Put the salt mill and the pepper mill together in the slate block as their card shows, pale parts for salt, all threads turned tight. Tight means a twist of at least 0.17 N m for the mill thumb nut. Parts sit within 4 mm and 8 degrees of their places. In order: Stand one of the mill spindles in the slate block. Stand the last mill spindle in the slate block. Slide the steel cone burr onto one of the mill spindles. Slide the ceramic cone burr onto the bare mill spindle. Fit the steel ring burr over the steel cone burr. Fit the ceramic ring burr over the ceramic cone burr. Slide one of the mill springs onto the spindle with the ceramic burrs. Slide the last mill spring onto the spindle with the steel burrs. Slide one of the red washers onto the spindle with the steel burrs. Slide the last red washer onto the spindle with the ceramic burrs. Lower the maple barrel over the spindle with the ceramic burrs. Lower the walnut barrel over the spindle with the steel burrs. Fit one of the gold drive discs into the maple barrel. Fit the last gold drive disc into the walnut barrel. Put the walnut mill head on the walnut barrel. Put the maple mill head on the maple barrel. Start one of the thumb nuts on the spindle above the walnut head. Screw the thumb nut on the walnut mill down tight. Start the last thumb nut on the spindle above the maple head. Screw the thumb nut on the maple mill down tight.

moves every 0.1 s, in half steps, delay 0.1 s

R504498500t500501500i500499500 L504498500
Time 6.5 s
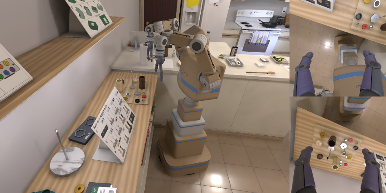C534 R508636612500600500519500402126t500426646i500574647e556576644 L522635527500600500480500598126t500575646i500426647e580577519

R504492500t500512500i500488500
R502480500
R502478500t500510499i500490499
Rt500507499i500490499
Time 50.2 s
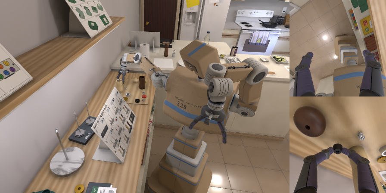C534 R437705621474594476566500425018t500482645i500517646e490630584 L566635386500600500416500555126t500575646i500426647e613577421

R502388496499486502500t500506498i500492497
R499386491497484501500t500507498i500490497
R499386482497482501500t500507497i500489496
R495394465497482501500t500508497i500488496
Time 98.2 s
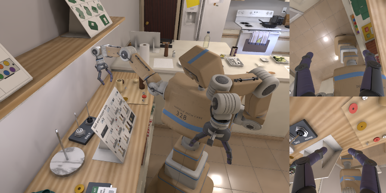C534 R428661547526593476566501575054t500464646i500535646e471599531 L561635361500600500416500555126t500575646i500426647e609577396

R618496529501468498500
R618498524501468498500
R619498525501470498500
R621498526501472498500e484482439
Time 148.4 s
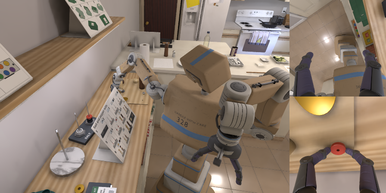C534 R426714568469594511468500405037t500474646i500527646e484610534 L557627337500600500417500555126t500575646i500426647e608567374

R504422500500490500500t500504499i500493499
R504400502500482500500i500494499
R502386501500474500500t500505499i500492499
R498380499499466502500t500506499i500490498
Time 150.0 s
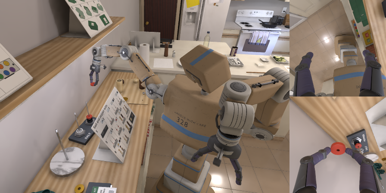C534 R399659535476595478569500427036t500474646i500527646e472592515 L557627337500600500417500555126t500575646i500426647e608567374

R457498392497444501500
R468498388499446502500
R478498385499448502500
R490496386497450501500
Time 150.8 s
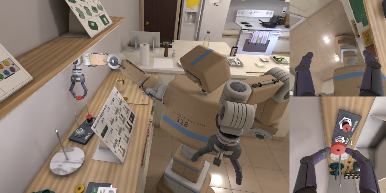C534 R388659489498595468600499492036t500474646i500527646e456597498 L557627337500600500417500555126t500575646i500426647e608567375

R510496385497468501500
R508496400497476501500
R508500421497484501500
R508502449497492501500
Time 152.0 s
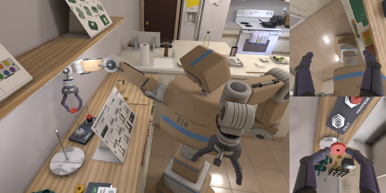C534 R389661460507594467598500519037t500473646i500527646e452597485 L557627337500600500417500555126t500575646i500426647e608567375

R503534503
R506544500
R506556500
R504572500
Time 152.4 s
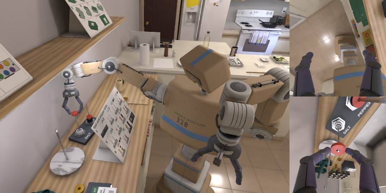C534 R388668462507594467598500519037t500474646i500527646e451599485 L557627337500600500417500555126t500575646i500426647e608567375

R504584502
R504586502t500505499i500493498
R504578502t500506499i500491498
R504564500t500507499i500490498
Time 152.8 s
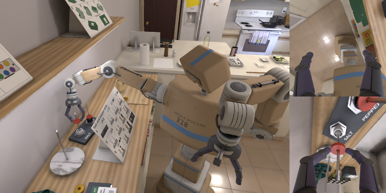C534 R388685462507594467598499520037t500474646i500527646e448606484 L557627337500600500417500555126t500575646i500426647e608567375

R504546502t500508498i500489497
R506532502i500488497
R504516502t500507498i500489497
R504504500t500504499i500493499
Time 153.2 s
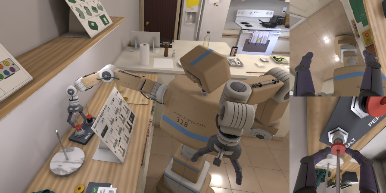C534 R388697462507594467598500519036t500475646i500527646e445612484 L557627337500600500417500555126t500575646i500426647e608566375

Rt500503499i500495499
hold
Ri500494499
hold
Rt500503499i500496499
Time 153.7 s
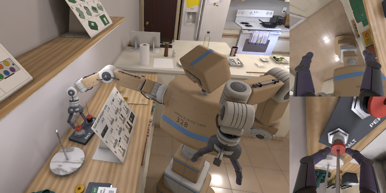C534 R388698462506594467598500519037t500474646i500527646e445612484 L557627337500600500417500555126t500575646i500426647e608566375

Rt500501500i500498500
Rt500499500i500501500
Rt500497500i500503500
R504494502t500495500i500505500
R504484502t500483500i500516500
R504468500t500485500i500513500
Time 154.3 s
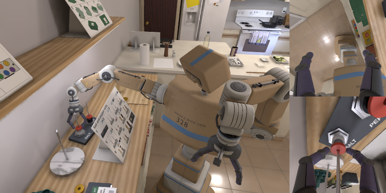C534 R388698462506594467598500519045t500469646i500531647e445612484 L557627337500600500417500555126t500575646i500426647e608567375

R506444500t500490500
R504422500
R504404502
R504390502e514470503
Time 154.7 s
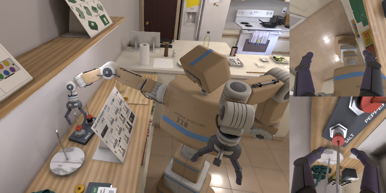C534 R388686462506594467598500519069t500457646i500542647e447607484 L557627337500600500417500555126t500575646i500426647e608566375

R507382503e515472506
R513392512501502498500
R526430543499512497500
R539476579498526499500
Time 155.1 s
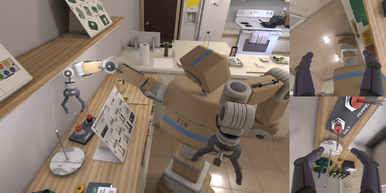C534 R389664463505594467598500518069t500456646i500543647e452599486 L557627337500600500417500555126t500575646i500426647e608567375

R549508598496540498500
R552518601496548498500
R550522596498554499500
R546520588498556499500
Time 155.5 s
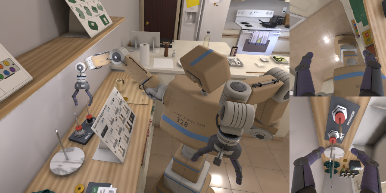C534 R397665480497593464600500493069t500457646i500543647e462589495 L557627338500600500417500555126t500575646i500426647e608567375

R543518580497556501500
R542516577497554501500
R539516574497554501500
R538516571497554501500
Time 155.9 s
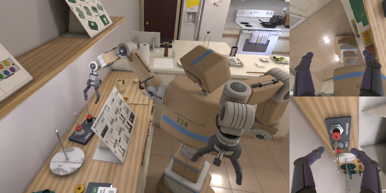C534 R405670497482592465589500455070t500457646i500543647e472582502 L557627337500600500417500555126t500575646i500426647e608567375

R537516569497556501500
R536514566499556502500
R536512564498556504500e529488509
R535514564498556504500
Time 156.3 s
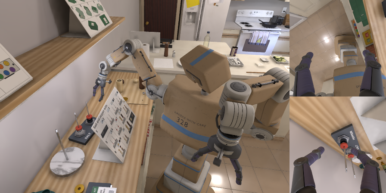C534 R412674514467591474561500421070t500457646i500543647e480580508 L557627337500600500417500555126t500575646i500426647e608567375

R535514564498556504500e510492496
R535514564499556502500e495492485
R533512563501556503500e490494483
R533514563500556504500e493498491
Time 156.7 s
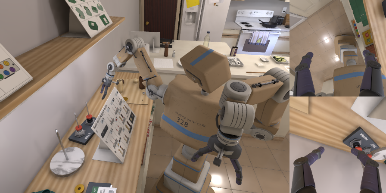C534 R419678527458590489525499403070t500457646i500543647e483578507 L557627337500600500417500555126t500575646i500426647e608567375

R535516564500554504500e493502495
R535516564500554504500e482504491
R533514563502556505500e468508483
R532514565503556503500e459514479
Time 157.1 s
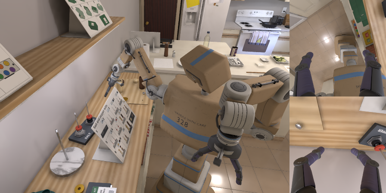C534 R425681540454588506487499401070t500457646i500543647e482578506 L557627337500600500417500555126t500575646i500426647e608567375

R535516568503556503500e460518486
R534516570503556503500e472520499
R536516575502556505500e479520509
R538518578503556503500e483524515
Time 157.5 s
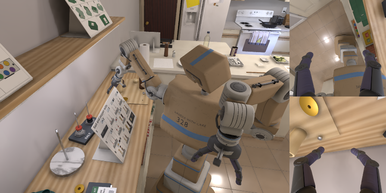C534 R431685555458587525448500414070t500457646i500543647e475580503 L557627337500600500417500555126t500575646i500426647e608567374

R540520583503556503500e483528521
R541522590503556503500
R542522593506550502500
R543522591504544502500
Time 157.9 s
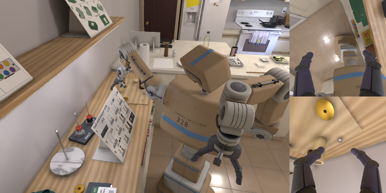C534 R439690573469586541420499440070t500457646i500543647e472586508 L557627337500600500417500555126t500575646i500426647e608567374

R536516577504530502500
R528512559502516501500
R518504531
hold
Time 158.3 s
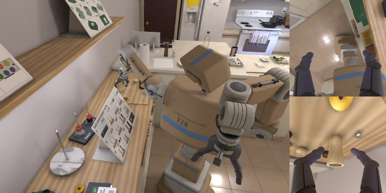C534 R445694587476585547410499456070t500457646i500543647e472593515 L557627338500600500417500555126t500575646i500426647e608567374

hold
hold
R495506511
R490516524
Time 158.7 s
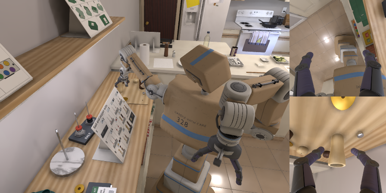C534 R446694588476585547410500456070t500457646i500543647e472594516 L557627337500600500417500555126t500575646i500426647e608567374

R486524533
R485524537
R485524537
R486520535
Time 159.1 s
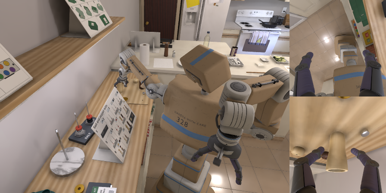C534 R442699595477585547410500456070t500457646i500543647e471600520 L557627338500600500417500555126t500575646i500426647e608567374

R489514528
R494508519e507522516
R498504510e506512511
Re504506506
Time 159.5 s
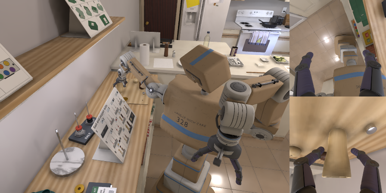C534 R440702600476585547410500456070t500457646i500543647e471607524 L557627337500600500417500555126t500575646i500426647e608567374

hold
hold
Rt500505500i500495500
hold
R504498500t500505500i500495500
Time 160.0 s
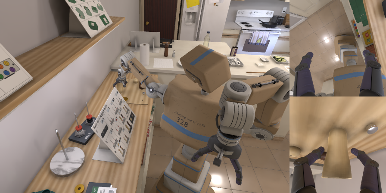C534 R440702600476585547410500456068t500457646i500542647e472607525 L557627337500600500417500555126t500575646i500426647e608567374

Rt500505500i500495500
Rt500505500i500495500
Rt500505500i500495500
Rt500505500i500495500
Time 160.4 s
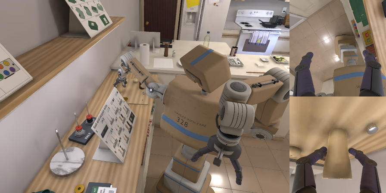C534 R440703600476585547410500456055t500464646i500536647e472607525 L557627337500600500417500555126t500575646i500426647e608567374

Rt500506500i500495500
Rt500504499i500495499
Rt500512497i500482496
Rt500520494i500470490
Rt500522493i500466488
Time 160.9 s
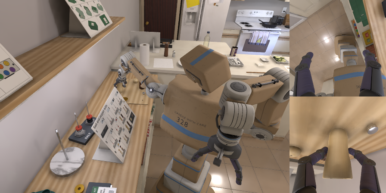C534 R440703600476585547410500456048t500468646i500533647e472607525 L557627337500600500417500555126t500575646i500426647e608567374

Rt500523493i500466488
hold
hold
R503480499
R503460499
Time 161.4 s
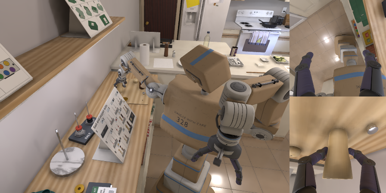C534 R440703600476585547410500456046t500469646i500532646e472607525 L557627337500600500417500555126t500575646i500426647e608567374

R504432500500494500500
R504412500500486500500
R504394502500476500500e543442494
R504388502500468500500
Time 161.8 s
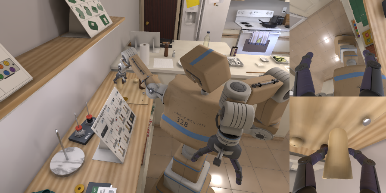C534 R440688600474585546413500450046t500469646i500532646e474599523 L557627337500600500417500555126t500575646i500426647e608567374

R502382496500462500500
R494386487500460500500
R483390472497456501500
R473402459497454501500
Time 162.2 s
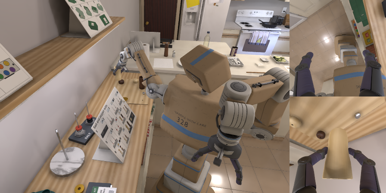C534 R438666598463585538429501430046t500469646i500532646e484588520 L557627337500600500417500555126t500575646i500426647e608567374

R462416444500450500500
R453432429500446500500e503486486
R444454419497444501500e495496491
R440470413497442501500
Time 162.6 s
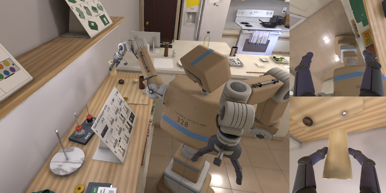C534 R430650585452585523458501409046t500469646i500532646e489582517 L557627337500600500417500555126t500575646i500426647e608567374

R439486415497444501500
R440492413499442502500
R441498416499442502500
R441498416499442502500
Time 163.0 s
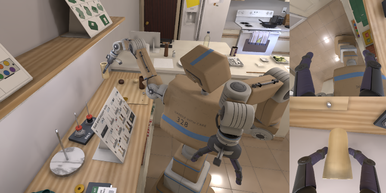C534 R417648567447585502497501400046t500469646i500532646e487582516 L557627337500600500417500555126t500575646i500426647e608567374

R445498417497444501500
R448496416498444499500
R451496413500444500500
R454496412499444502500e462554519
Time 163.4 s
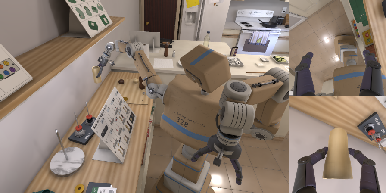C534 R405648549451585482535500406046t500469646i500532646e482588519 L557627337500600500417500555126t500575646i500426647e608567374

R458498405497442501500e459556516
R465498406497444501500e460552508
R472496400497444501500e458546498
R477496398499444502500e453546489
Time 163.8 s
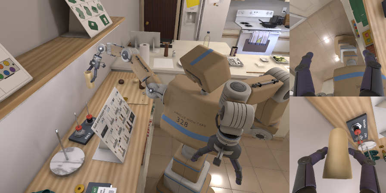C534 R396648530462585464569500428046t500469646i500532646e475597521 L557627337500600500417500555126t500575646i500426647e608567374

R483496394499446502500
R488498391497446501500
R494498387498446499500
R496498388498450499500
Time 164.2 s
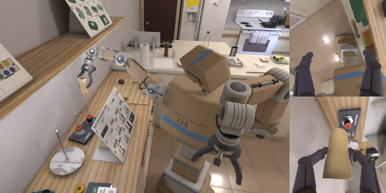C534 R392648507479585452592500460046t500469646i500532646e466604517 L557627337500600500417500555126t500575646i500426647e608567374

R498496389497454501500
R497496384497454501500
R498496389497458501500
R496498388497460501500
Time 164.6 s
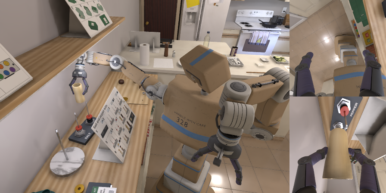C534 R391648484496585448600500492046t500469646i500532646e457606508 L557627337500600500417500555126t500575646i500426647e608567375

R498498389497466501500
R499498396498472499500
R501500412497480501500
R500504435497488501500
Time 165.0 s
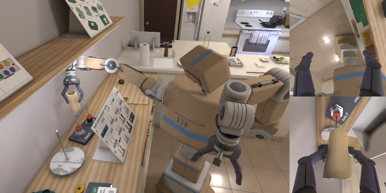C534 R390648462509585448599499516046t500469646i500532646e451606496 L557627337500600500417500555126t500575646i500426647e608567375

R503502467
hold
R504496500
hold
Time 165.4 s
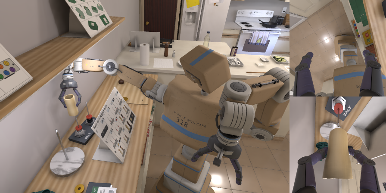C534 R390649456511585448598500519046t500469646i500532646e450606492 L557627337500600500417500555126t500575646i500426647e608567375

hold
hold
hold
R508496501
hold
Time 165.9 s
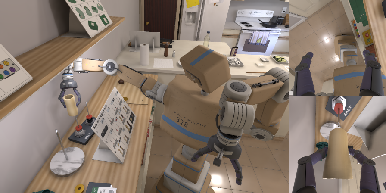C534 R390649456510585448598500519046t500469646i500532646e449606492 L557627337500600500417500555126t500575646i500426647e608567375

hold
hold
R503498514
R500504526
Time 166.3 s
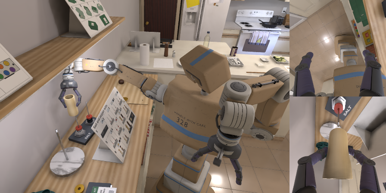C534 R390649456510585448598500519046t500469646i500532646e450606492 L557627337500600500417500555126t500575646i500426647e608567375

R497522533
R499540528
R501564518
R504578506
